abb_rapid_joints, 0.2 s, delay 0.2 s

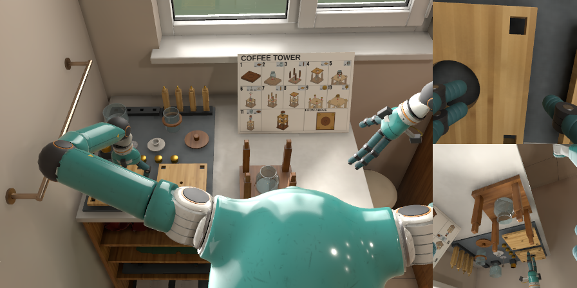R joints 61 87 -21 131 -61 76 79, 328 -171 1133, 14 53 -84, -97 24 0, 126, tips 0 -75 146, 12 74 147, -12 74 147. L joints 71 99 -91 100 -80 59 -71, 361 513 863, 0 0 -100, 9 -100 0, 71, tips 0 45 146, 12 -44 146, -12 -43 146. Torso joints 484. Base. Camera -471 95 1971, 67 10 -74, 11 -99 -4
T_ROB_R: MoveAbsJ [61.4,86.5,-21.2,130.8,-60.8,76.0,78.8], vmax, fine, tool0;
T_ROB_R: g_MoveTo 126.1;
T_ROB_R: Set_thumb [0.0,-74.9,145.6];
T_ROB_R: Set_index [11.5,73.7,146.7];
T_ROB_R: Set_middle [-11.5,73.7,146.7];
T_ROB_L: MoveAbsJ [71.3,98.9,-91.3,100.1,-80.4,58.8,-71.3], vmax, fine, tool0;
T_ROB_L: g_MoveTo 71.3;
T_ROB_L: Set_thumb [0.0,44.9,145.8];
T_ROB_L: Set_index [11.5,-43.6,146.5];
T_ROB_L: Set_middle [-11.5,-43.4,146.4];
Set_torso [483.6];
Set_base [0.0,0.0,0.0];

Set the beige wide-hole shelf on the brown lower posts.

T_ROB_R: MoveAbsJ [61.3,86.6,-21.1,130.8,-60.7,76.0,78.7], vmax, fine, tool0;
T_ROB_L: MoveAbsJ [68.6,96.3,-92.2,98.5,-81.8,55.0,-70.7], vmax, fine, tool0;
T_ROB_L: g_MoveTo 71.8;
T_ROB_L: Set_thumb [0.0,45.6,145.7];
T_ROB_L: Set_index [11.5,-44.3,146.4];
T_ROB_L: Set_middle [-11.5,-43.7,146.4];
Set_base [0.0,0.1,0.0];
